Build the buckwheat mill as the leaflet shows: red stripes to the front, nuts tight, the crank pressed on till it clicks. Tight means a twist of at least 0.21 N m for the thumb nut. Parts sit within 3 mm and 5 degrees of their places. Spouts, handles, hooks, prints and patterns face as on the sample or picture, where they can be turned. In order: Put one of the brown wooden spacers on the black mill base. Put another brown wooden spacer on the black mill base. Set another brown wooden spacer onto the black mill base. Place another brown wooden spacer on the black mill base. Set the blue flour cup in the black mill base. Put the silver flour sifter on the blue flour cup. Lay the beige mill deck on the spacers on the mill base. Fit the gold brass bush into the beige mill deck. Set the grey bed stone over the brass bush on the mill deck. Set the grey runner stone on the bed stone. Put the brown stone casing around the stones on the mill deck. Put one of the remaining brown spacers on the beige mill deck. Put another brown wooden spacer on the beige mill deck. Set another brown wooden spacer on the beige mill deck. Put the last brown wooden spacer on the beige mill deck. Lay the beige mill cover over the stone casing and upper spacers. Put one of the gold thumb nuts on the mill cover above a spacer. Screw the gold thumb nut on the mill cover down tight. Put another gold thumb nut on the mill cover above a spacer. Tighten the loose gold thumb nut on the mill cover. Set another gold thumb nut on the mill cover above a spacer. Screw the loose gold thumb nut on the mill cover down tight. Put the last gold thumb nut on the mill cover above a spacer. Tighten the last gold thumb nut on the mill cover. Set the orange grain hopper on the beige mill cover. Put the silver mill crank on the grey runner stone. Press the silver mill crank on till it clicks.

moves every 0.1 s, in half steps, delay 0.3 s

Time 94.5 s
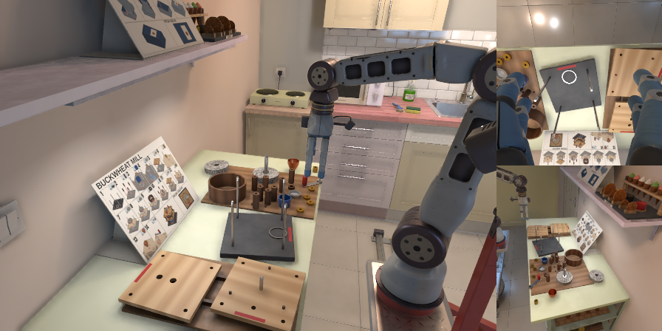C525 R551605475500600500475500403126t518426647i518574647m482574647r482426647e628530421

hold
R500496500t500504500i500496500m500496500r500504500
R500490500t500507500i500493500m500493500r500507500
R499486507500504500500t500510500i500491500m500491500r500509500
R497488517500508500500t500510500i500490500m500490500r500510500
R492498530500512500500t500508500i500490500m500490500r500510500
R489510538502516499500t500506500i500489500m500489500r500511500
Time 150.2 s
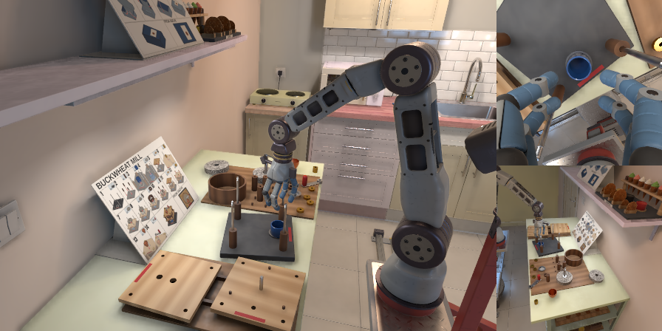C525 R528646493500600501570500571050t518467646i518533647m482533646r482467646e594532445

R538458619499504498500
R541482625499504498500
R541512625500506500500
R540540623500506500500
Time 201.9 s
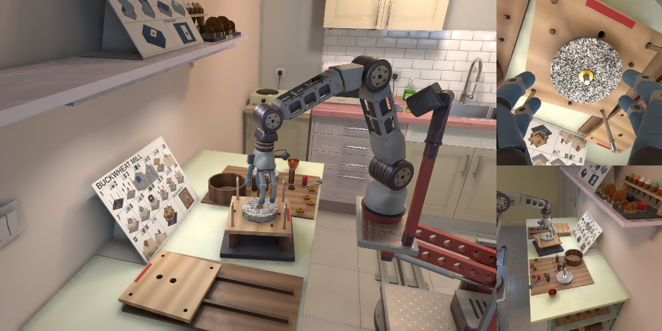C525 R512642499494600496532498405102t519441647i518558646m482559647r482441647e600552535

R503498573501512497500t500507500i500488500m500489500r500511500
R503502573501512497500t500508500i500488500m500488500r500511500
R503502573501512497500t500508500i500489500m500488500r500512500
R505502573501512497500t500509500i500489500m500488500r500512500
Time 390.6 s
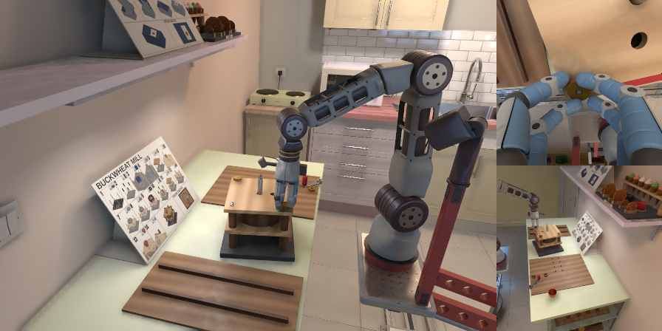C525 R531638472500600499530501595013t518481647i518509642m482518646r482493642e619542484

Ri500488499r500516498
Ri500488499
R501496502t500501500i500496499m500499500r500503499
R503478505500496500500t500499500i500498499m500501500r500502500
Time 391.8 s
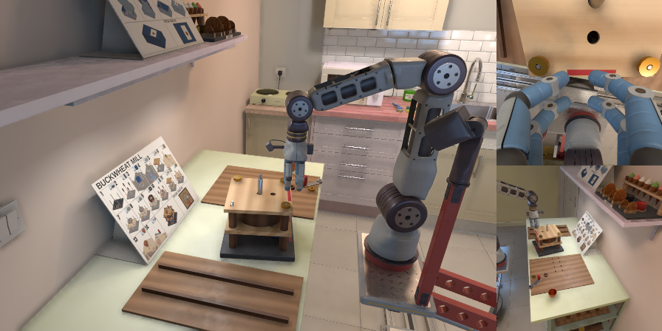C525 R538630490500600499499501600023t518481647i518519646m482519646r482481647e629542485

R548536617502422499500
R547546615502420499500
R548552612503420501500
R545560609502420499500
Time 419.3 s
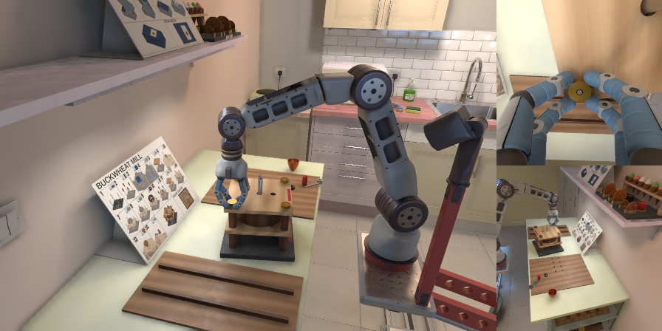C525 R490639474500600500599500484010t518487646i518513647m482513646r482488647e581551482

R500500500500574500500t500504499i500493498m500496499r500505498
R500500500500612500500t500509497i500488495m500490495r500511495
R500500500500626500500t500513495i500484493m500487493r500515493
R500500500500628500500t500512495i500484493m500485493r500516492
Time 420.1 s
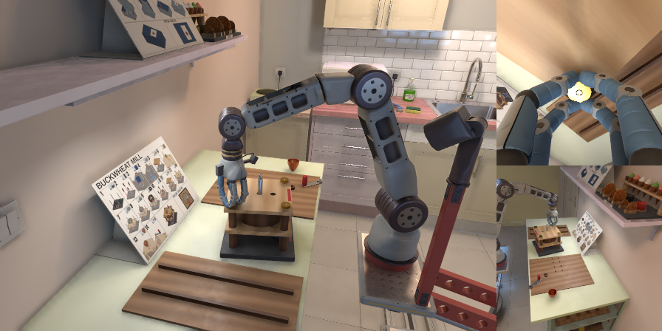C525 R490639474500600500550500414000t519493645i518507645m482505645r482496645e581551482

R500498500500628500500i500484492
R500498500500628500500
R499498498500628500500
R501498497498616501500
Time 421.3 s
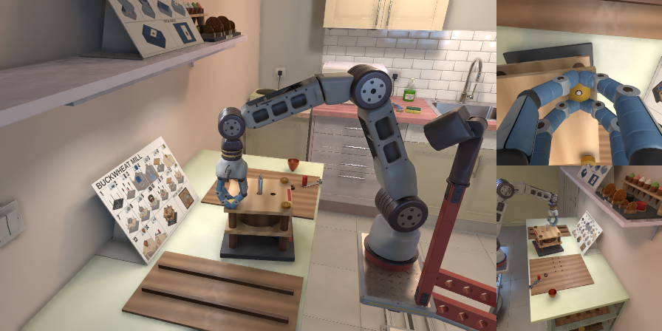C525 R490640475501600500402501522000t519494645i518506645m482505644r482497645e581551482

R499496498500574500500
R499496498500574500500
R499496498500574500500
R499496498501574502500
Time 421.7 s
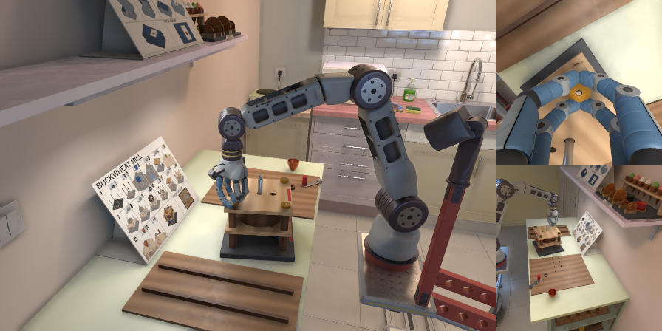C525 R490640475500600500426500568000t519494645i518505645m482505645r482497645e581551482

R499496498501576502500t499512494m500482491r500513493
R499496498500566500500
R499498498500548500500m500481491r500510495
R500500500500490500500
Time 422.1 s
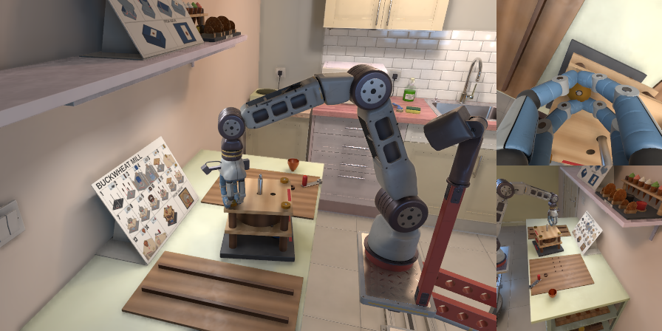C525 R490640474501600500469500595000t519493646i518504645m482507645r482500644e581551482

Ri500485492r500508496
Rm500480490r500512494
Rr500513493
hold
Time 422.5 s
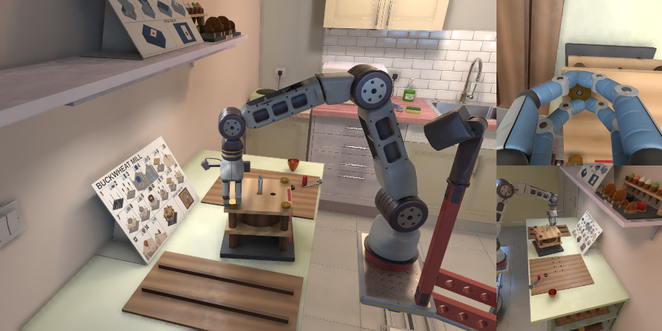C525 R490639474500600500494500600000t519495645i518503644m482509647r482501643e581551482

R500500500500502500500t500508497i500490495m500484492r500511495
R500500500500512500500t500509496i500488494m500482491r500512493
R500500500500524500500t499510495i500487493m500481490r500513492
R502500499500530500500m500480490r500514492
R502500499501528502500
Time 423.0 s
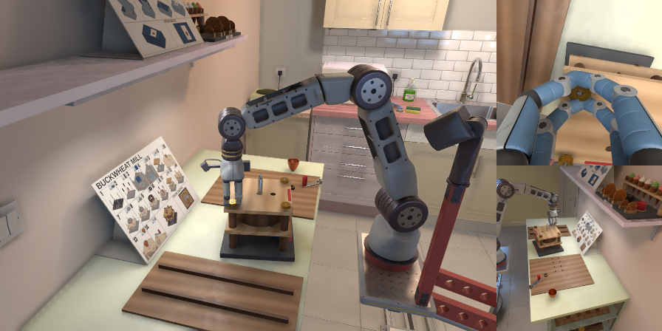C525 R490639474501600500488500599000t519496645i518501644m482507646r482500644e581551482

R502500499501520502500t499512494
hold
hold
R500500500500502500500
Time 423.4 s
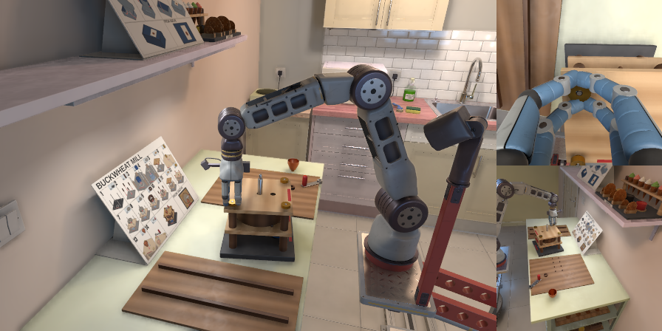C525 R490640474500600500505500600000t519495645i518501643m482507646r482501644e581551482

R500500500500512500500
R500500500500524500500
R500500500500530500500
R500500500500530500500
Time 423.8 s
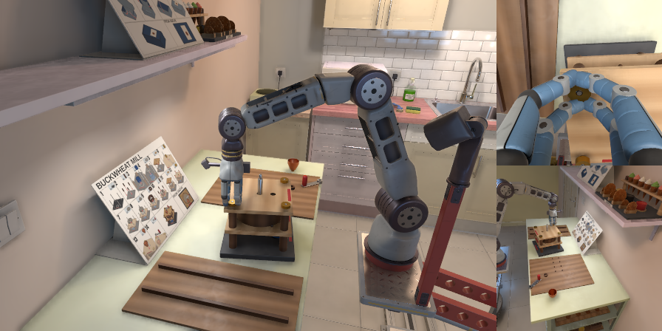C525 R490640474500600501509499600000t520494646i518500643m482507646r482501644e581551482

R502500499500522500500
Rt499514493
hold
hold
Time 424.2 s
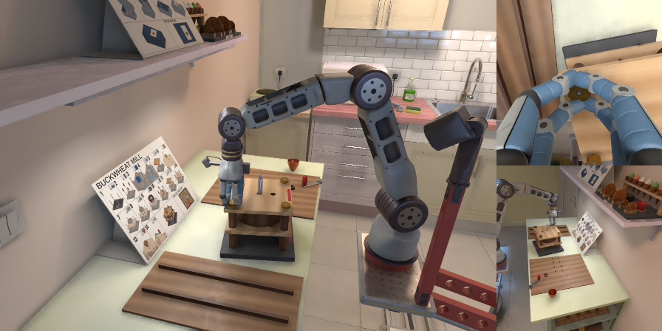C525 R490639474501600501524499597000t520493646i518499643m482510647r482502644e581551482

R500498500t499512494i500491495m500481491r500510494
Rt499503497i500502499m500491495r500499499
Rt499493500i500514502m500504499r500485502
Rt499489501i500518503m500509500r500480503
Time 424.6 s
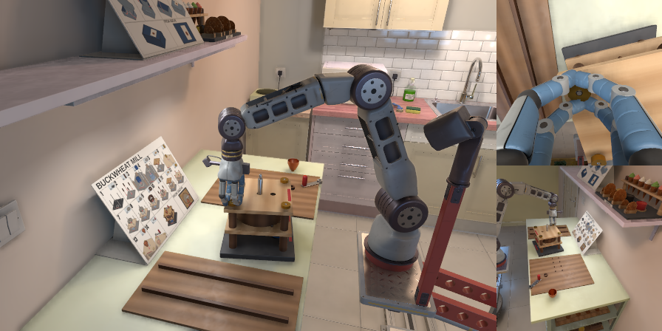C525 R490639474501600501527499596000t520493646i518500643m482509647r482502644e581551482

Rt499488502i500522504m500510501r500477504
Rt499494501i500511502m500506501r500488502
R500500500i500504501r500497500
R500498500
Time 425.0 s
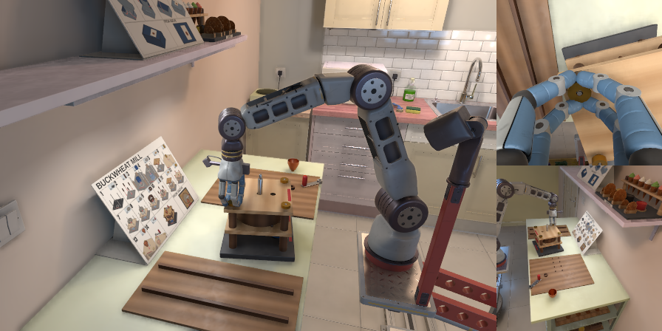C525 R490639474500600501528499596006t519487646i518509645m482512646r482492645e581551482

Rt500501500i500499500r500501500
hold
hold
R503478505500502500500t500497500i500503500m500504500r500497500
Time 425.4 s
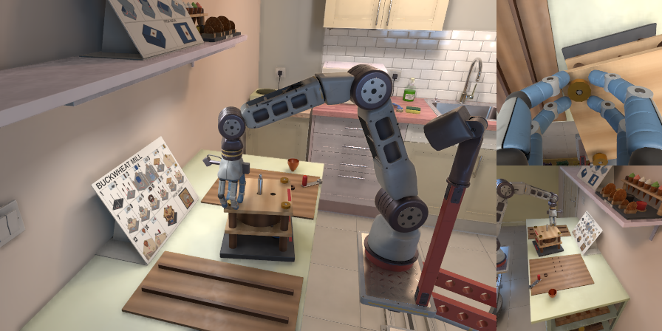C525 R490639474501600501529499596022t518481647i518519647m482518647r482481646e581551482

R508458516500506500500t500493500i500506500m500507500r500493500
R526452550498512501500t500490500i500509500m500510500r500490500
R541466587498516501500t500489500i500511500m500511500r500489500
R555484613500520500500t500489500i500512500m500511500r500489500
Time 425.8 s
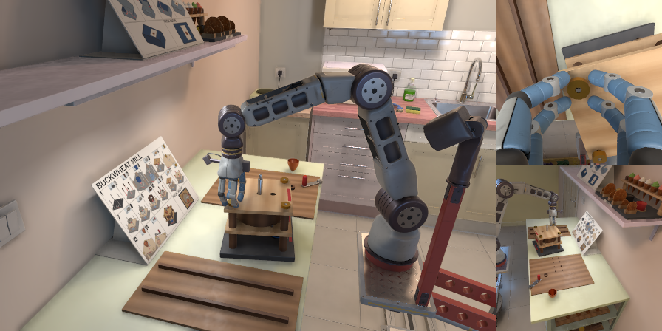C525 R490636475501600501530499595024t518481647i518520647m482520647r482480647e582551482

R557504621502524499500t500492500i500509500m500509500r500491500
R558514623502526499500i500506500
R558516623500528500500
R558518623500528500500
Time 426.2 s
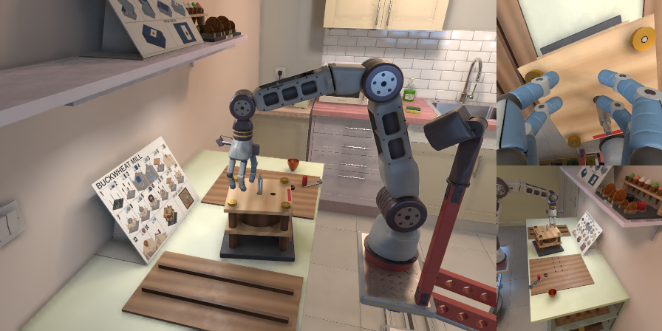C525 R499631493500600500542500591050t518467647i518532647m482532647r482468647e590547487

R558520623500530500500
R558522623502532499500
R558522623502532499500
R557526621502532499500
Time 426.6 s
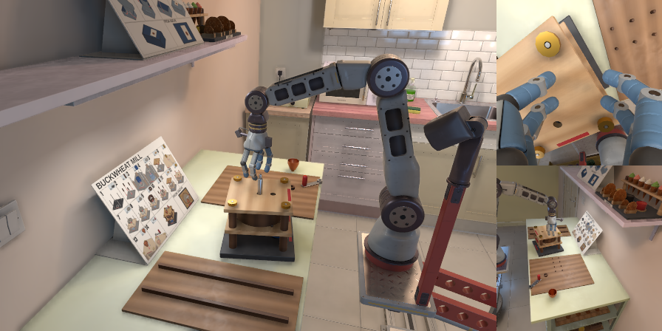C525 R510634519500600499559501581056t518464647i518536647m482536647r482464647e598545492

R557528621502532499500
R557530621502534499500
R556532620502534499500
R556534620502532499500
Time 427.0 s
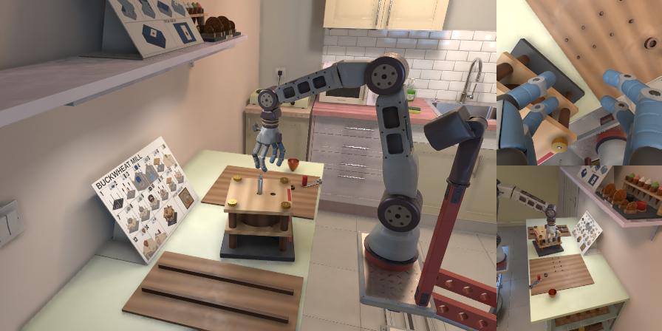C525 R522639544500600499576501565056t518464647i518536647m482536647r482464647e600545499

R556536620502532499500
R556538620500532500500
R555540618500530500500
R553540619502528499500
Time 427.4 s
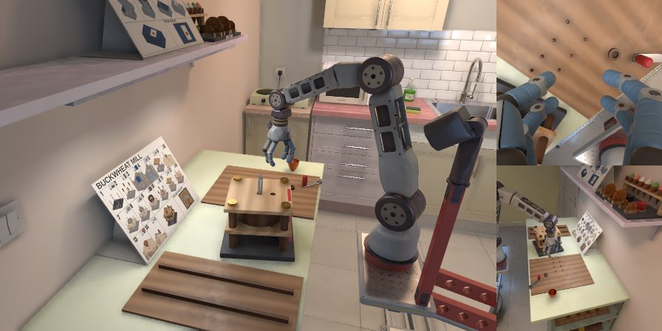C525 R534646569500600499589501546056t518464647i518536647m482536647r482464647e599547508

R555542618502528499500
R555544618502528499500
R555544618502526499500
R553546612502522499500
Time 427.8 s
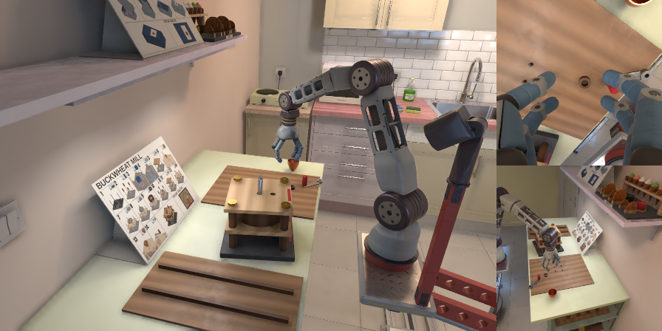C525 R545654593500600499597501526056t518464647i518536647m482536647r482464647e597552522

R549548605500518500500
R536546578500514500500
R522540547502508499500
R509524520
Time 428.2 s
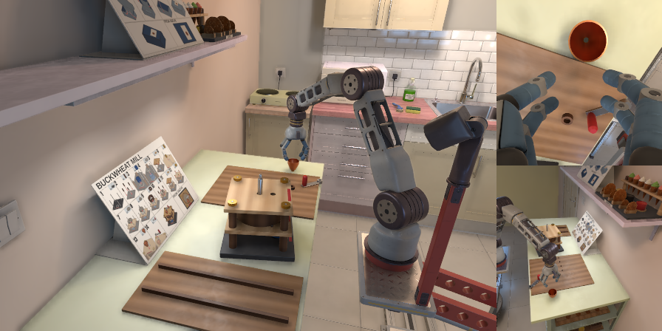C525 R556663617500600499600500509056t518464647i518536647m482536647r482464647e597561539

hold
hold
hold
hold
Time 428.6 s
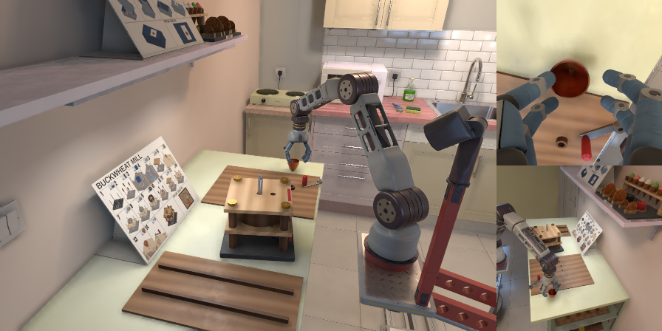C525 R560670626500600499600500504056t518464647i518536647m482536647r482464647e597567548

hold
R499500498
hold
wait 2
R496490502
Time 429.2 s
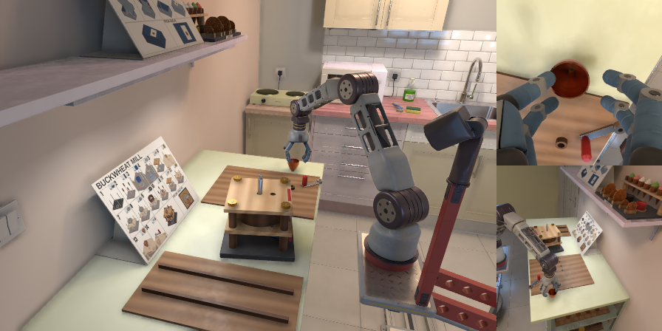C525 R560670626500600499600500504056t518464647i518536647m482536647r482464647e597567548

R491484504500498500500
R485492509
R479506512500496500500
R485510509
hold
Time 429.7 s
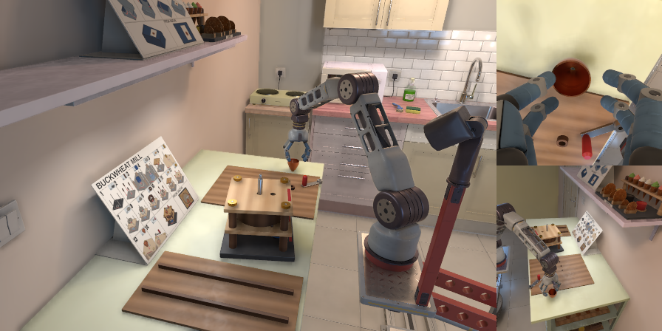C525 R559668626500600499600500504056t518464647i518536647m482536647r482464647e596567548

R500500500
hold
R500502500
R500512500
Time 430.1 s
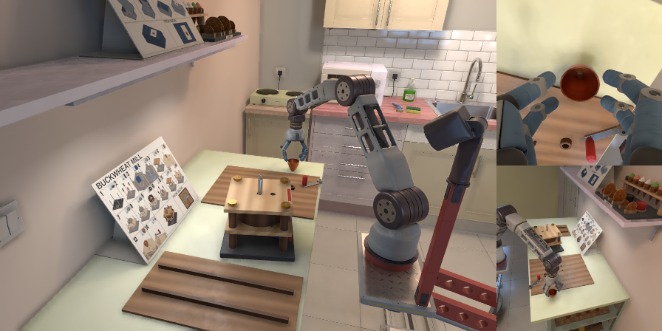C525 R556669628500600499600500506056t518464647i518536647m482536647r482464647e595569549

R500522500
R500528500
R500528500t500502500i500498500m500498500r500502500
R502518499t500506500i500495500m500495500r500505500
R500508500t500509500i500491500m500491500r500509500
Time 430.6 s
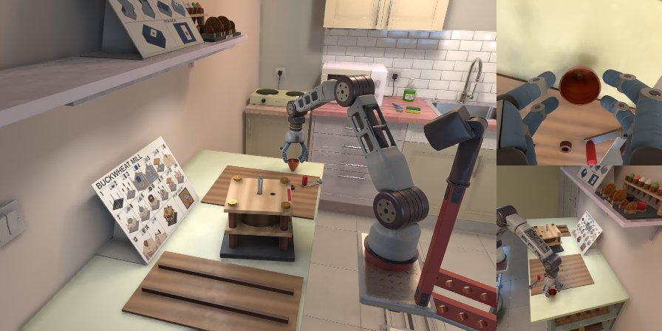C525 R556672628500600499600500506056t518464647i518536647m482536647r482464647e594569550

Rt500506500i500489500m500489500r500511500
Rt500506500i500495500m500495500r500505500
Rt500502500i500499500m500499500r500501500
R500498500t500507498i500493498m500493498r500507498
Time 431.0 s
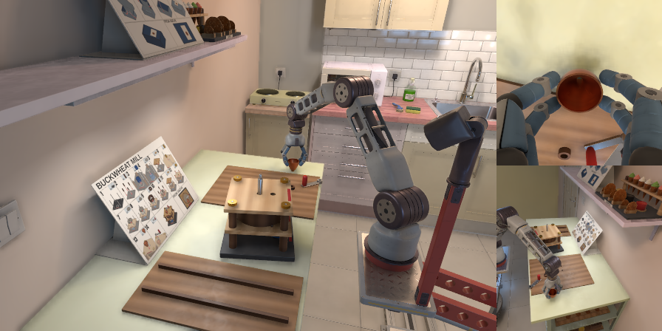C525 R556675628500600499600500506044t518471647i518531647m482530647r482470647e594571551

Rt500511497i500485496m500485496r500514496
Rt500514496i500481494m500481494r500517495
Rt500513496
hold
